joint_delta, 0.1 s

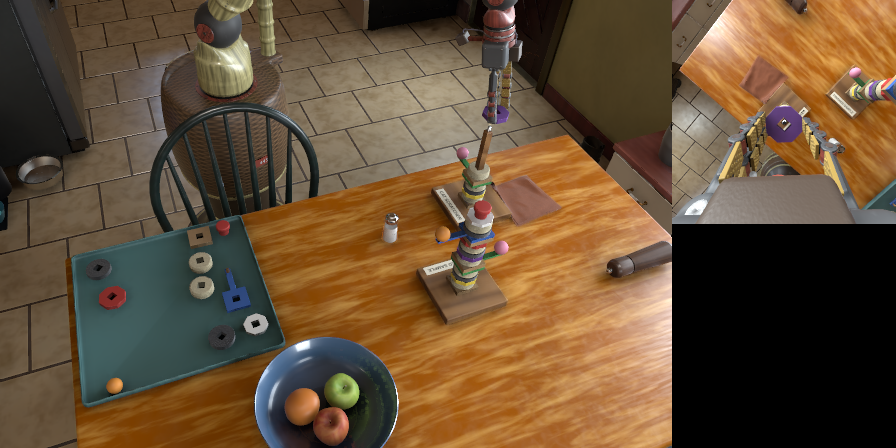R joints -24 33 15 54 0 67 -2, 744 324 326, 16 8 -98, 44 -90 0, 57. Torso joints 162. Base. Camera 1381 -678 1130, -53 43 -73, 63 78 1

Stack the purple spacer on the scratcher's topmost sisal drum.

R503494516520508475489491 B500500500
